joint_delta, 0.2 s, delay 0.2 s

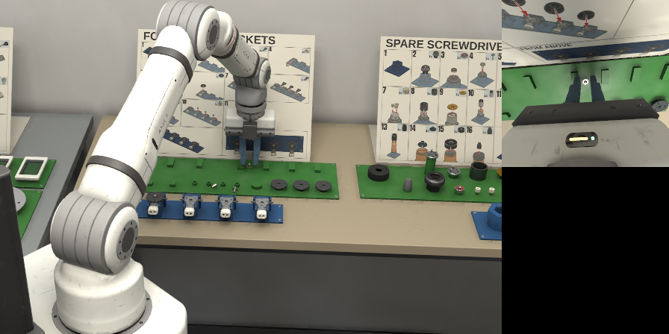R joints -22 53 78 0 49 -21, 662 244 23, 0 0 -100, 68 -74 0, 18. Torso joints 480. Base. Camera -545 -913 1024, 62 59 -52, 70 -71 2

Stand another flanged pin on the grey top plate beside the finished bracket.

R500502499500500500482 B500500500
